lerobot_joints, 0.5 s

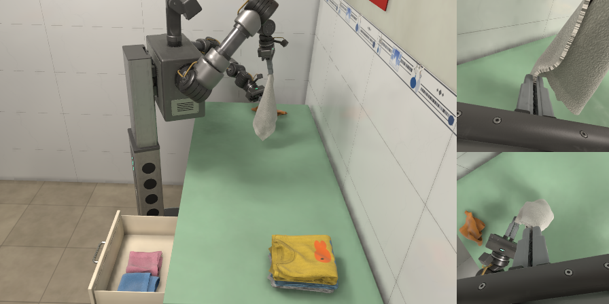R joints 140 2 -116 103 -62 32 41, 490 -47 1187, 20 -6 -98, -53 -84 -6, 2. L joints 73 40 -101 113 -4 -10 -108, 530 23 974, 35 -86 -37, -93 -37 0, 3. Torso joints 758. Base. Camera -310 -1638 1838, 30 79 -53, 94 -34 3
{"right_j1.pos": 139.6, "right_j2.pos": 2.4, "right_j3.pos": -115.7, "right_j4.pos": 103.2, "right_j5.pos": -62.1, "right_j6.pos": 32.3, "right_j7.pos": 41.2, "right_grip.pos": 2, "left_j1.pos": 72.8, "left_j2.pos": 40.5, "left_j3.pos": -100.8, "left_j4.pos": 113.0, "left_j5.pos": -4.4, "left_j6.pos": -10.1, "left_j7.pos": -108.2, "left_grip.pos": 3, "t1.pos": 757.6, "forward.pos": 0.0, "left.pos": 0.0, "turn_left.pos": 0.0}

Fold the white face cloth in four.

{"right_j1.pos": 140.5, "right_j2.pos": 7.9, "right_j3.pos": -117.2, "right_j4.pos": 111.2, "right_j5.pos": -56.0, "right_j6.pos": 26.2, "right_j7.pos": 23.3, "right_grip.pos": 0, "left_j1.pos": 79.7, "left_j2.pos": 41.2, "left_j3.pos": -102.0, "left_j4.pos": 114.2, "left_j5.pos": -14.3, "left_j6.pos": -7.3, "left_j7.pos": -102.7, "left_grip.pos": 0, "t1.pos": 757.4, "forward.pos": 0.1, "left.pos": 0.0, "turn_left.pos": 0.0}
